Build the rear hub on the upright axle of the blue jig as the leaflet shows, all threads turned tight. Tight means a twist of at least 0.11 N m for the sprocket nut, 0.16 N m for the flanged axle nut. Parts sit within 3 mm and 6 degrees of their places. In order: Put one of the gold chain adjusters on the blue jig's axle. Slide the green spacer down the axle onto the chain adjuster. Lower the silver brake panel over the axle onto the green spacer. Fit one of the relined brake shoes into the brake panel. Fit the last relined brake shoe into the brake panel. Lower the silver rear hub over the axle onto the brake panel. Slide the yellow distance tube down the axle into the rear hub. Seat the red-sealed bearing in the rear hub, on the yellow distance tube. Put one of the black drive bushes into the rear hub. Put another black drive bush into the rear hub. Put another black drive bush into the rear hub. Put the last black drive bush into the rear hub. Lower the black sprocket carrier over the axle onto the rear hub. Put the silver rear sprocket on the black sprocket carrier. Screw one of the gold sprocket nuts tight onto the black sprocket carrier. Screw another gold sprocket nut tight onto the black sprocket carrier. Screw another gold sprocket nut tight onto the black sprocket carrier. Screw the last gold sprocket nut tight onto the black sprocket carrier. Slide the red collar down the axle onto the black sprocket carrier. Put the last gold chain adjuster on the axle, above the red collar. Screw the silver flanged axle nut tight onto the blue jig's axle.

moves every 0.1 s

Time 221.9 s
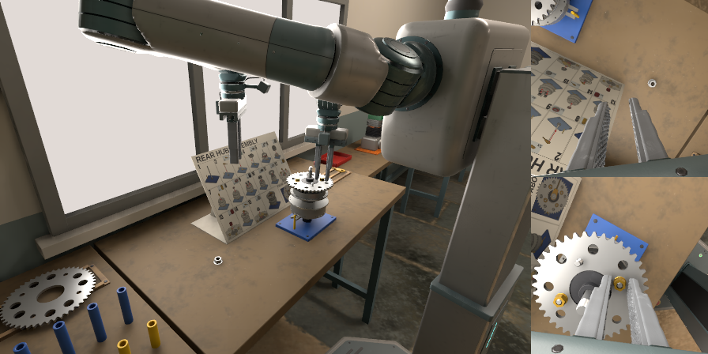C523 R546602480499600500595501470022e586523553 L477574448500600500488500401027e446487371

hold
hold
hold
R501499499500501500500
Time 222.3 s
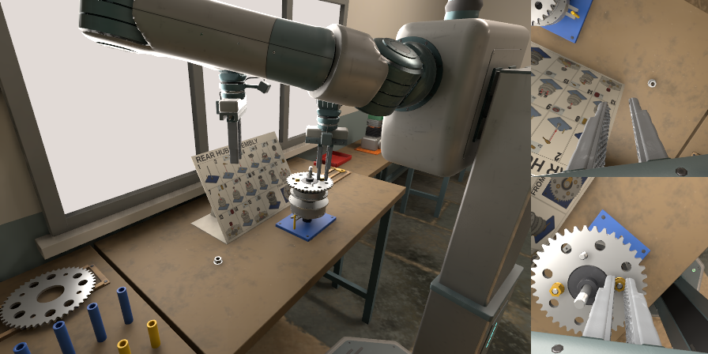C523 R546602480499600500598501482013e586521553 L477574448500600500488500401027e446487371

R501499500500517500500
R501499500500540500500
R501499500499561500500
R501499500500571501500
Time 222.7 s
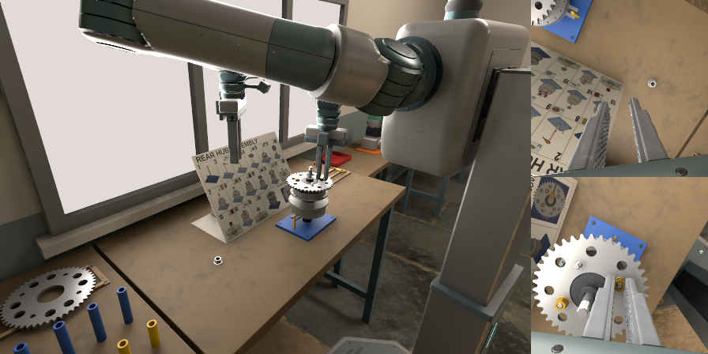C523 R546602480499600501587501450013e587524553 L477574448500600500488500401027e446487371

R501499500500575501500
R502499500500575501500e504518499
R502499500500576500500
R502499500500576500500
